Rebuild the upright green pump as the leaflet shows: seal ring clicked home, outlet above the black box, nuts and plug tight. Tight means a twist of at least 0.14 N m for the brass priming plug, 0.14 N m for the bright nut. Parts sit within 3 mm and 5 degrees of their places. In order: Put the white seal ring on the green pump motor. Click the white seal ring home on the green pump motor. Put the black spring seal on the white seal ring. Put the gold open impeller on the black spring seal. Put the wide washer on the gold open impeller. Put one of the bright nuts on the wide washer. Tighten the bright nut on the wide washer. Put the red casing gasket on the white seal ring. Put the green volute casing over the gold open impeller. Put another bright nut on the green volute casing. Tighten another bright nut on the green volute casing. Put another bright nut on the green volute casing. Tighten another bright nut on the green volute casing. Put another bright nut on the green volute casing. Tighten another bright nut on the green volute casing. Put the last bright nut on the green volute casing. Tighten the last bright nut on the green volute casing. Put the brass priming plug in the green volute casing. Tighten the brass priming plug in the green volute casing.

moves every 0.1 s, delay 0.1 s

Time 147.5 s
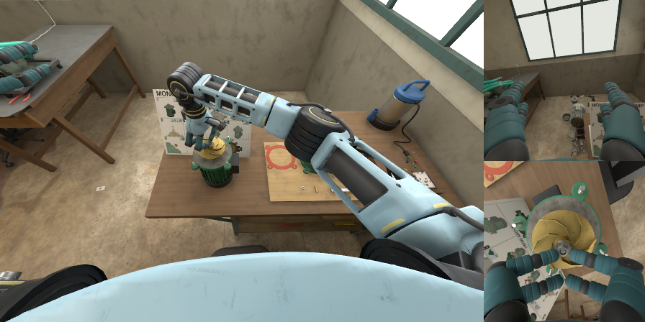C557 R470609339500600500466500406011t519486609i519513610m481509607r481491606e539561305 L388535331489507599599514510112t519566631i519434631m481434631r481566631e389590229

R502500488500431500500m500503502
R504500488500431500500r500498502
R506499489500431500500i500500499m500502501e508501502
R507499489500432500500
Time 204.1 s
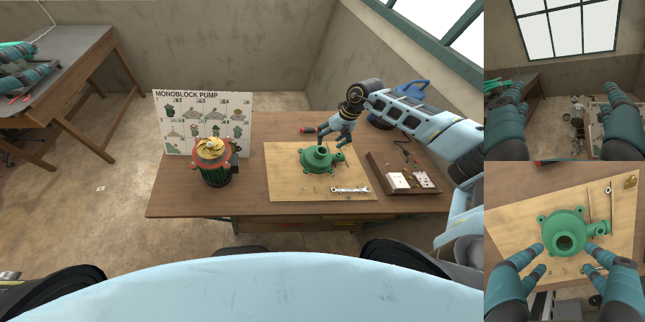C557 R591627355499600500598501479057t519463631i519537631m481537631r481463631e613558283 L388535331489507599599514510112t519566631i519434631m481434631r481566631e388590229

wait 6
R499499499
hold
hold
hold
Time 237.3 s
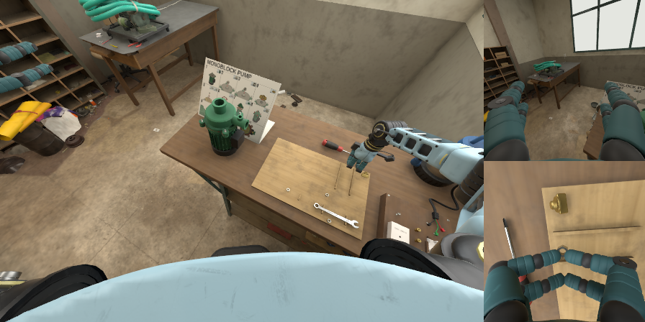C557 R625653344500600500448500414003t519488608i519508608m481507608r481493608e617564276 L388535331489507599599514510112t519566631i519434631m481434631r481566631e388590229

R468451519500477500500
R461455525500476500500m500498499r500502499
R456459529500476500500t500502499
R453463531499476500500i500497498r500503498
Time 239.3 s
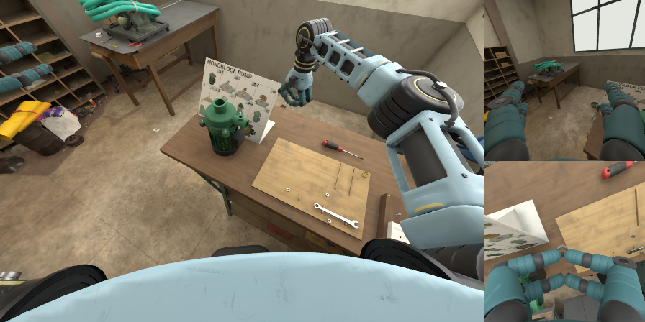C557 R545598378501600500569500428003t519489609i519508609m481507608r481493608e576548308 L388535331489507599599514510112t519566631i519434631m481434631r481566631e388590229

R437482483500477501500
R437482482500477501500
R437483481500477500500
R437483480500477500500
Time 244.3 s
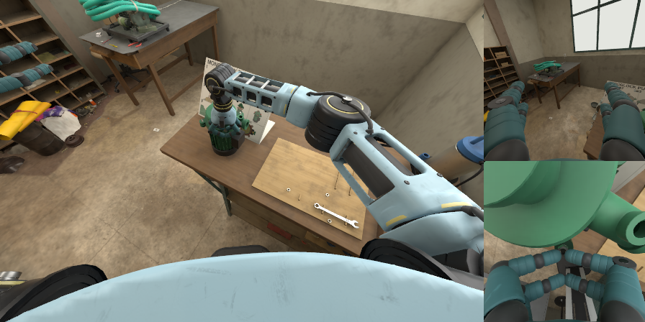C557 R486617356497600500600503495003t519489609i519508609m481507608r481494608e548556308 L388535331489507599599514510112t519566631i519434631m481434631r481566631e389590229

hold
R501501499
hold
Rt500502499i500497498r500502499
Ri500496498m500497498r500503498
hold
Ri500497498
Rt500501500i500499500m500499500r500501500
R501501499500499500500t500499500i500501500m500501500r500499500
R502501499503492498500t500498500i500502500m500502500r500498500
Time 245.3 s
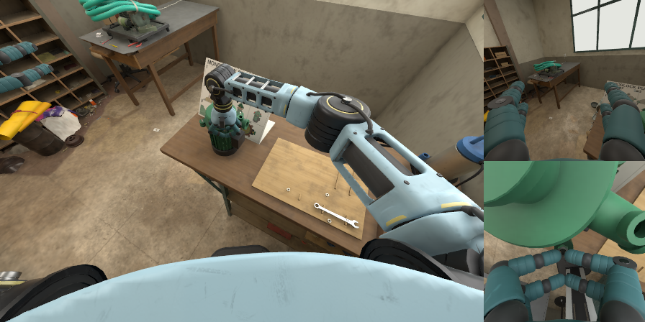C557 R486617356497600500600503495003t519489609i519508608m481507609r481494609e548557308 L388535331489507599599514510112t519566631i519434631m481434631r481566631e388590229

R504501500506483496500
R505500501509473493500
R506500501510466491500t500499500
R506500501511462488500t500501500
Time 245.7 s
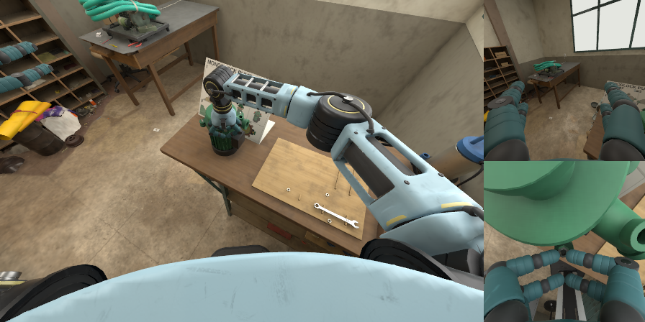C557 R487618356501600506599498514006t519487609i519510608m481509608r481492609e549556309 L388535331489507599599514510112t519566631i519434631m481434631r481566631e389590229

R506499501510462487500t500502500i500502500m500502500r500498500
R506499501509464487500m500503500r500497500
R505499501508469487500i500501500r500497500
R504500501506475489500
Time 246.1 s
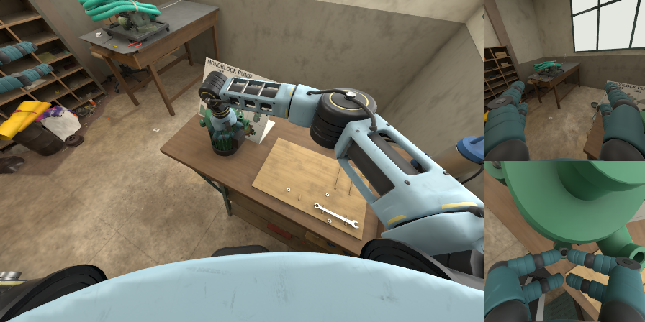C557 R489618357510598519584481550006t519488608i519511608m481510608r481490609e550553309 L388535331489507599599514510112t519566631i519434631m481434631r481566631e389590229

R503500500504481491500
R503500500502488494500r500499500
hold
hold
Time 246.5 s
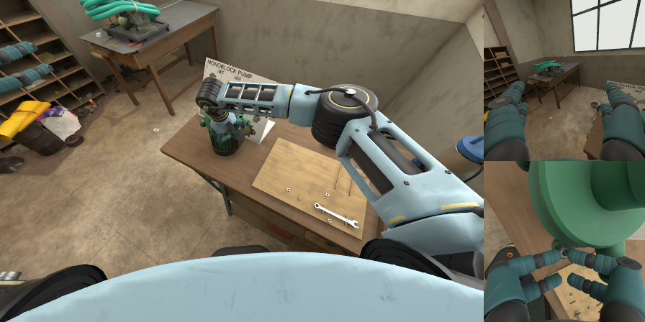C557 R490618358514595526570471565006t519489608i519511608m481511608r481489609e549552309 L388535331489507599599514510112t519566631i519434631m481434631r481566631e389590229

hold
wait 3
Rt500504501i500496501m500496501r500505501
R501499499501501501500
Rt500499500i500500501m500495500r500505500
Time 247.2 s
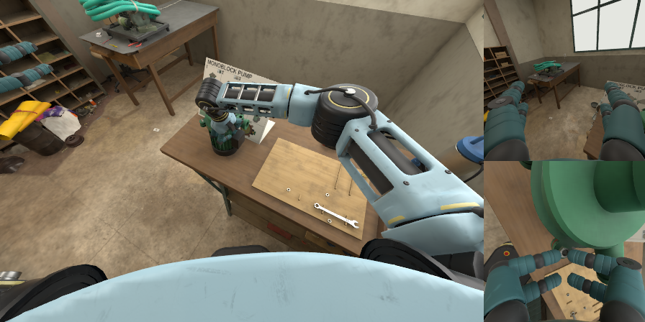C557 R490618358515595526569471566005t519489609i519511609m481511609r481489609e549552309 L388535331489507599599514510112t519566631i519434631m481434631r481566631e389590229

R501500499501503501500m500495500r500505500
R499501498503518505500t500507494i500489491m500491493r500509492
R496502496505537510500t500512491i500484486m500487487r500514487
R493502495508552515500t500511493
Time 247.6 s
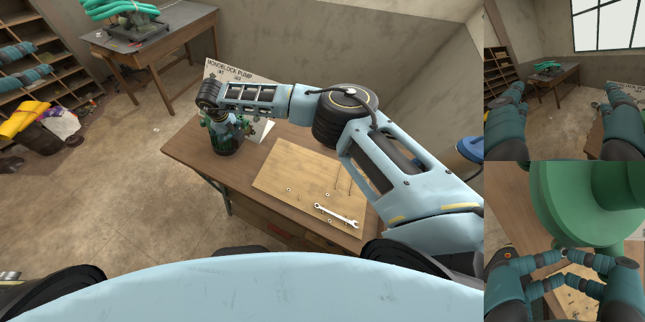C557 R490618358515595527573471562004t519490608i519510610m481506609r481494609e549552309 L388535331489507599599514510112t519566631i519434631m481434631r481566631e388590229

R492502496509559517500i500484486
R491501497509561518500t500511492i500483485m500488489
R492501499509559517500t500508494i500486489m500491492r500510491
R494501499507544513500t500503498i500495497m500497498r500503498
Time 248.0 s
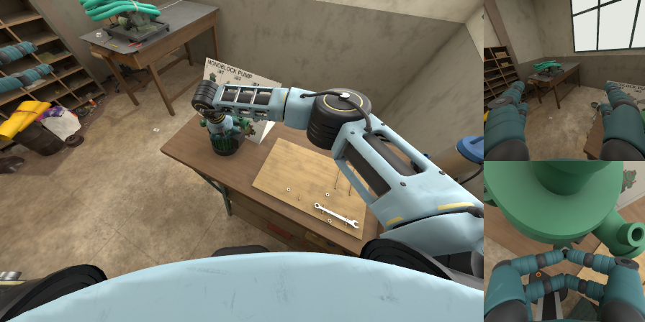C557 R487618357515595527599485499003t519491608i519510609m481505607r481495607e546555308 L388535331489507599599514510112t519566631i519434631m481434631r481566631e389590229

R498501499504523507500t500499499i500501500m500501500r500499500
R503500498499492498500t500497499i500503500m500503500r500497500
R507500498495466491500
R510498499492449486500i500503501
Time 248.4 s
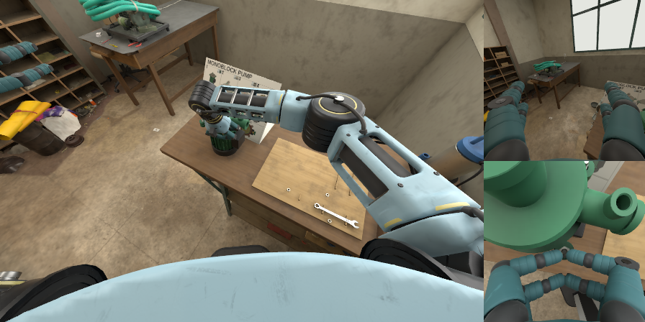C557 R486619357515595527597491478005t519489608i519511609m481508608r481493608e546555308 L388535331489507599599514510112t519566631i519434631m481434631r481566631e389590229

R511497500491441483500i500501501
R511497502490438482500t500500501m500503501r500497501
R510497503491441483500t500503502i500495500m500497502r500504502
R507497502493457488500t500504501i500494499r500504501
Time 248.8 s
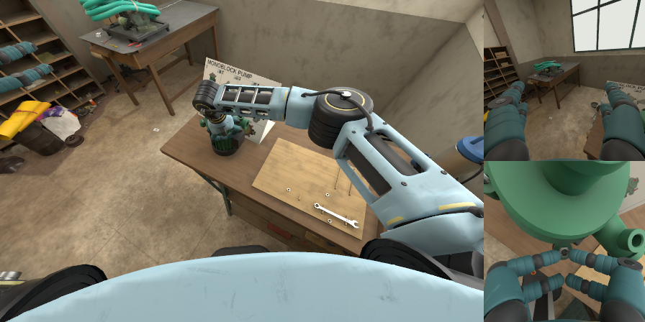C557 R488618357515595527592476533008t519488608i519513610m481509607r481492608e548553309 L388535331489507599599514510112t519566631i519434631m481434631r481566631e389590229

Rt500504500i500494499
R503499500498489497500t500503498i500495496m500496497r500504497
R502500499500499500500t500508492i500485486m500487487r500513487
R499501498503517505500t500513487i500478475m500480478r500520477
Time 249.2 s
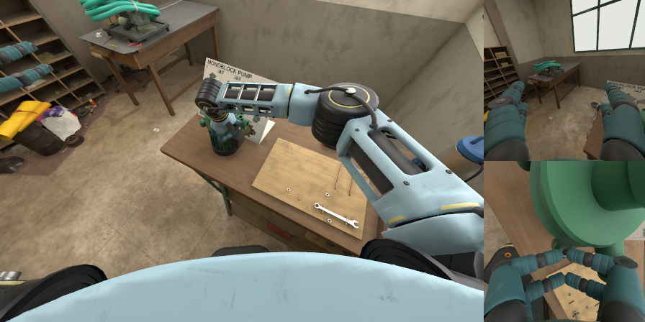C557 R490618358515595527570471565003t519491609i519510611m481507609r481494609e549552309 L388535331489507599599514510112t519566631i519434631m481434631r481566631e389590229

R496502496506537511500t500515485i500476471m500479476r500521475
R493502495508552515500t500515486m500480478r500520477
R492502496509559517500
R491502498509562518500
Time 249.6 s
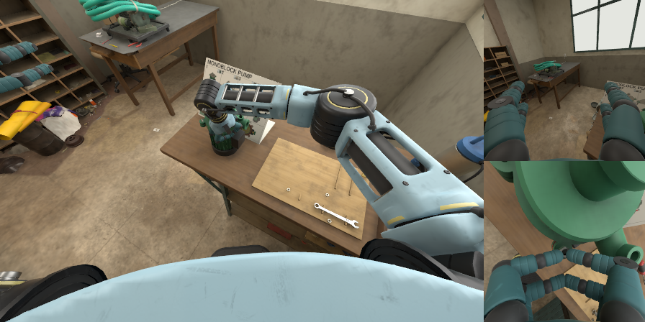C557 R488618357515595527592477532002t519491608i519510610m481505607r481496607e548553309 L388535331489507599599514510112t519566631i519434631m481434631r481566631e388590229

R491502499509559518500t500512490i500480480m500484485r500516484
R494501500506544513500t500505497i500492494m500494495r500506495
R497501500503522507500t500499500i500501501m500501500r500499500
R502500499499492498500t500497499i500504501m500503500r500497500
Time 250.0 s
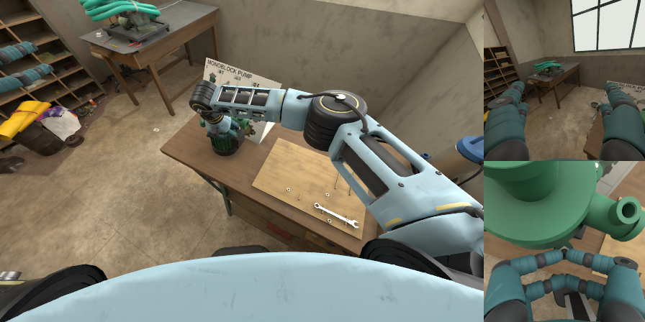C557 R486618357515595527597491478002t519491609i519510609m481505607r481496607e546555308 L388535331489507599599514510112t519566631i519434631m481434631r481566631e389590229

R507500498495466491500
R510499499492449486500t500499500i500503501
R511498500491441483500
R511497501491438483500t500501500
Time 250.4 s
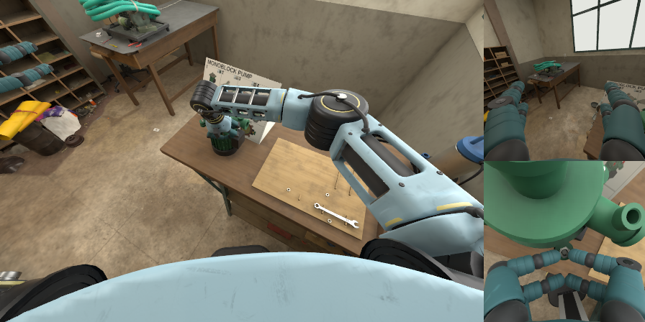C557 R487619357514595527598483508008t519488608i519513610m481508607r481493608e548554308 L388535331489507599599514510112t519566631i519434631m481434631r481566631e389590229

R510497503491441483500t500504501i500494499m500497502r500503502
R508497502493457488500t500499501
R505498501496475493500i500494499m500496501r500503501
R503499500t500503498i500495496m500496497r500504497
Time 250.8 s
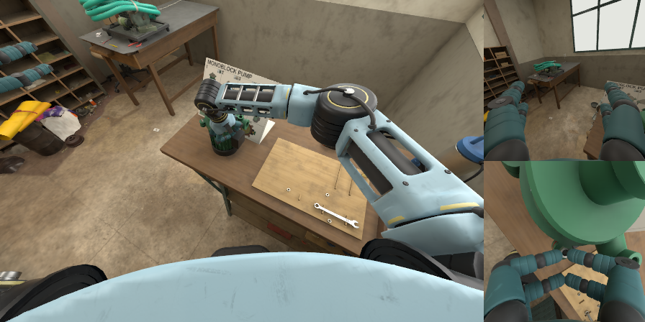C557 R490618358515595527574471561004t519489609i519510610m481507609r481494610e549552309 L388535331489507599599514510112t519566631i519434631m481434631r481566631e388590229

R501500499500499500500t500511492i500485486m500487487r500513486
R498501497503517505500t500516486i500479476m500480477r500520476
R496501496506537510500t500516485i500477472m500480475r500521475
R493502495508552515500t500516486m500480478r500520478
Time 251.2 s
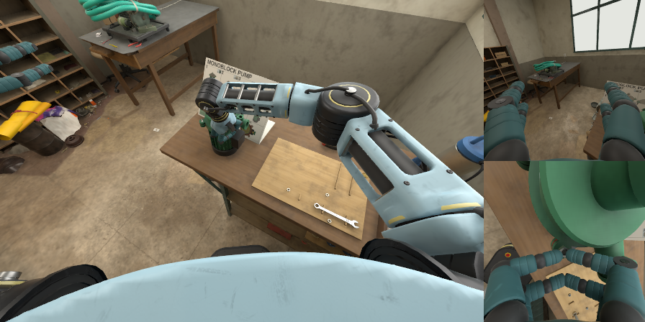C557 R489618358514595527576472558002t519491608i519510610m481505607r481496607e549552309 L388535331489507599599514510112t519566631i519434631m481434631r481566631e388590229

R491502496509559517500
R490502498509562518500
R491501499509559517500t500512490i500480480m500484485r500516484
R493501500506544513500t500505496i500492494m500494495r500506495
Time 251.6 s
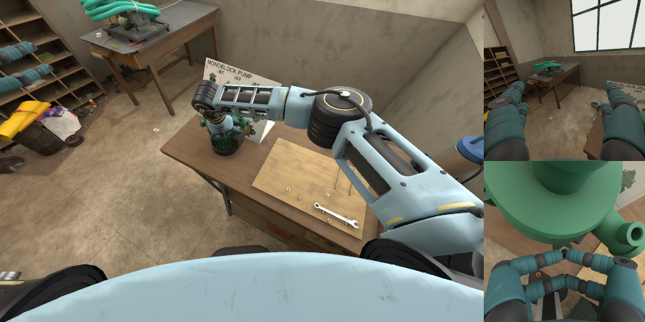C557 R487618357515595527598482507002t519490608i519509610m481505606r481496607e547554309 L388535331489507599599514510112t519566631i519434631m481434631r481566631e388590229

R497501500504522507500t500499499i500501500m500501500r500499500
R502500499499492498500t500497500i500503501m500503500r500497500
R507500498495466491500t500497500i500503501
R510499499492449486500t500499500
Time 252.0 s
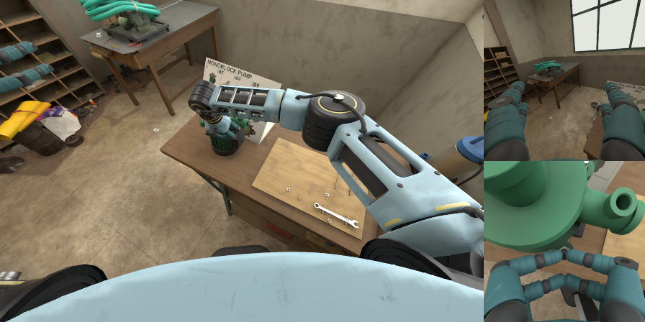C557 R485619357515595527597491478005t519489608i519510609m481507607r481493608e546554308 L388535331489507599599514510112t519566631i519434631m481434631r481566631e388590229

R511498500491441484500
R511497502491438483500t500501500
R510497503491440483500t500504501i500500499m500497502r500503502
R508498502494456487500i500499499
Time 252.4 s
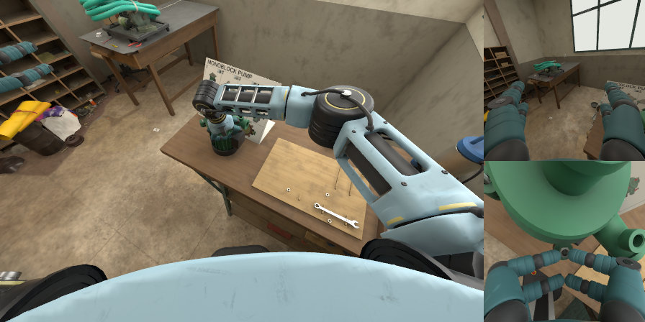C557 R488618357514595527592477532007t519488608i519512610m481508607r481492607e548553309 L388535331489507599599514510112t519566631i519434631m481434631r481566631e389590229

R505498501t500504501m500497502
R503499500498490497500t500501499i500496498m500498498r500502498
R502499500499500500500i500495497r500503497
R500500498502518505500t500502498i500493497m500496496r500505496
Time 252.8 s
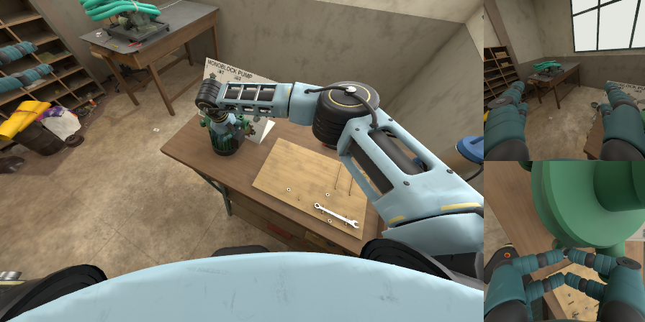C557 R490618358515595527570471565003t519491609i519511609m481507609r481494609e550551309 L388535331489507599599514510112t519566631i519434631m481434631r481566631e389590229

R497501496505534510500t500503498i500493497m500495497
R497501496505533510500t500504498r500505497
R498501497i500493495m500494496r500506496
Rt500505497i500492495m500494496
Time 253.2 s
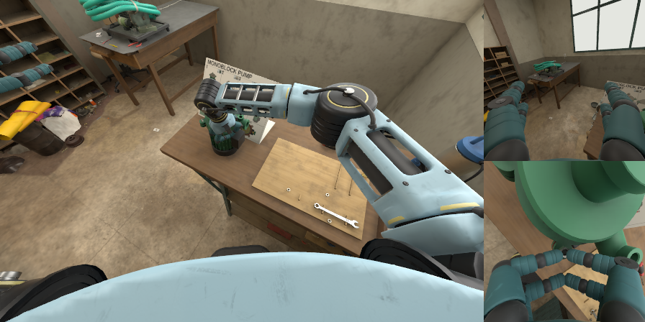C557 R489618357514595527587475542003t519491609i519510610m481506608r481495609e549552309 L388535331489507599599514510112t519566631i519434631m481434631r481566631e389590229

Ri500491494m500493495r500507495
hold
Rt500506496i500490492m500492494r500508494
R501501499501503501500
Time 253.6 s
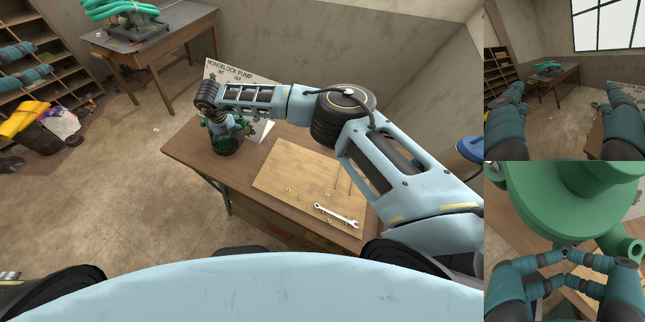C557 R488618357514595527590476537003t519491609i519510610m481506608r481495608e549552309 L388535331489507599599514510112t519566631i519434631m481434631r481566631e389590229

R499501498503519505500
R495502497506538510500t500507496i500488491m500491493r500509493
R493502498508552515500
R492502499508556516500t500506496i500490493m500492494r500508494
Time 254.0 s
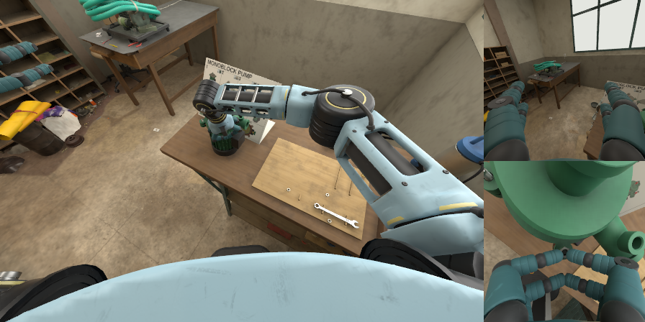C557 R487618357515595527597481514003t519491609i519510610m481506608r481495608e547553309 L388535331489507599599514510112t519566631i519434631m481434631r481566631e389590229

R494501499506543513500t500502499i500497498m500497498r500503498
R497501499503523507500t500499500i500501500m500501500r500499500
R503500498499492498500t500497499i500504500m500503500r500497500
R507500498495466491500m500503500
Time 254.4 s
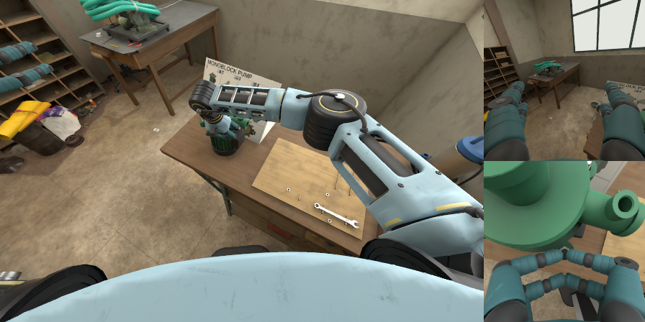C557 R485619357514595527596493473003t519491609i519510609m481507609r481494609e545554308 L388535331489507599599514510112t519566631i519434631m481434631r481566631e389590229

R510499499493449486500t500497500
R511498500491441483500i500500501r500499500
R511497502491439482500t500500501i500499500m500502500r500497500
R510497503491441483500t500504500i500495499m500495500r500504500
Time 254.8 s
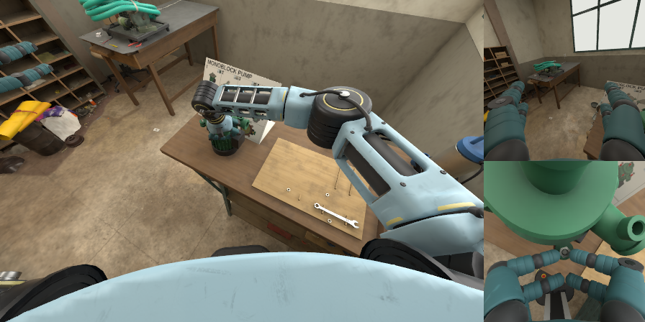C557 R487619357514595527597481516010t519487608i519514610m481509609r481492609e548553309 L388535331489507599599514510112t519566631i519434631m481434631r481566631e389590229

R507497502493457488500t500505500i500494499m500495500
Rt500505500
R503499500499489497500t500502498i500495496m500496497r500504497
R502500499500499500500t500508492i500485486m500487487r500513487
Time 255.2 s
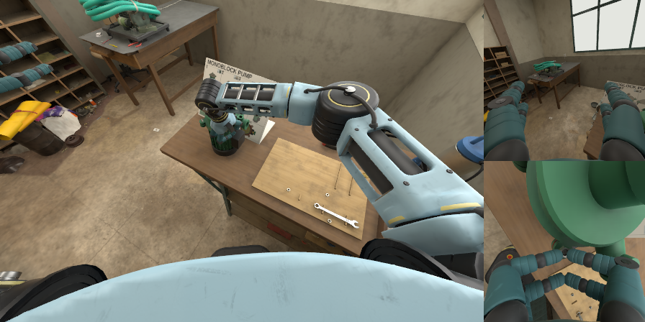C557 R490618358515595527572471563003t519491609i519511610m481507610r481494610e549551309 L388535331489507599599514510112t519566631i519434631m481434631r481566631e388590229

R499501498503517505500t500513486i500478475m500480477r500520477
R496501496505537511500t500514486i500477472m500479476r500520476
R493502496508552515500t500515486i500476472r500520477
R492502496509559517500m500480478r500520478
